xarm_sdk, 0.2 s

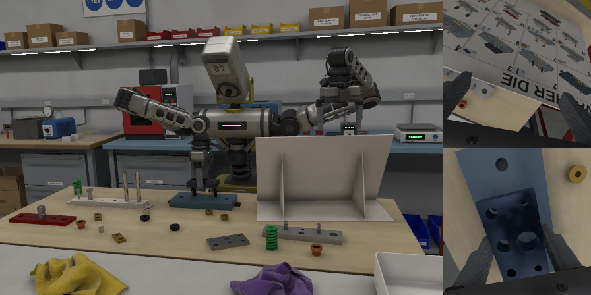R 297 -71 85, 0 0 -100, 100 0 0, 59. L 336 395 294, 0 0 -100, -33 95 0, 110. Base. Camera 1572 344 467, -95 -25 -19, -25 97 -4
right.set_servo_cartesian([297.4, -70.6, 85.2, 179.9, -0.1, 90.1])
right.set_gripper_position(455)
left.set_servo_cartesian([335.8, 395.3, 293.7, 179.8, 0.1, -160.9])
left.set_gripper_position(850)
base.move(0.0, 0.0, 0.0)

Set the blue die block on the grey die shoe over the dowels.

right.set_servo_cartesian([296.6, -70.4, 82.2, 179.7, -0.1, 90.1])
right.set_gripper_position(377)
left.set_servo_cartesian([335.4, 395.4, 293.8, 179.8, 0.2, -160.9])
